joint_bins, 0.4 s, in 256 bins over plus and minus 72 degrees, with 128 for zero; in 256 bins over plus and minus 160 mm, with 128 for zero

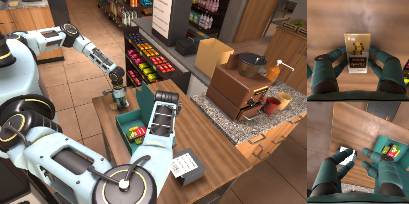R joints 117 71 -121 120 95 -81 -56, 408 -287 221, 0 0 -100, -21 98 0, 18, tips 19 -17 131, 19 17 131, -19 17 131, -19 -17 131. L joints 84 40 -121 91 84 -55 -42, 462 206 16, 0 0 -100, 10 99 -1, 47, tips 19 31 131, 19 -32 131, -19 -31 131, -19 32 131. Torso joints 821. Base. Camera 145 -584 792, 44 60 -66, 84 -54 6

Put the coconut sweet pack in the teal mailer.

128 128 128 128 128 128 128 41 128 128 128 128 128 128 128 128 128 128 128 128 137 133 129 137 131 121 129 73 128 128 128 128 129 128 128 129 128 128 127 128 127 128 128 128
